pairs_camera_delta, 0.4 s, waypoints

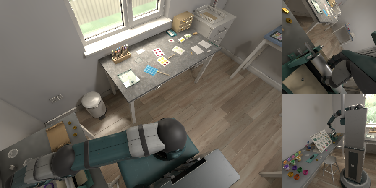R -421 468 749, 11 73 67, 82 -45 35, 29, tips 15 25 124, 23 69 126, 6 70 125. Base. Head -28 58. Camera 1865, 0 -53 -85

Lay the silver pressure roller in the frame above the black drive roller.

position x=+0 y=+4 z=+7 rotation rx=-0.2 ry=-0.4 rz=+0.4 grip=-15 thumb thumb_x=+3 thumb_y=+34 thumb_z=-14 index index_x=-2 index_y=-20 index_z=-6 middle middle_x=+0 middle_y=-18 middle_z=-7 | base forward=-1 left=+0 turn_left=+0.0
